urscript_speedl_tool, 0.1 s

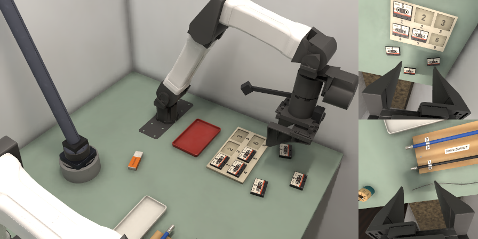R -104 628 221, -6 100 2, 56 2 83, 75. L 232 637 708, -4 100 -1, 53 3 85, 75. Camera 1592, 0 64 77, 100 1 0

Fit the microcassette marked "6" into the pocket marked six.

speedl(in_tool([0.000, 0.000, 0.000, 0.00, 0.00, 0.00]), a=5) # right
rq_move(0) # right
speedl(in_tool([0.000, 0.000, 0.000, 0.00, 0.00, 0.00]), a=5) # left
rq_move(29) # left
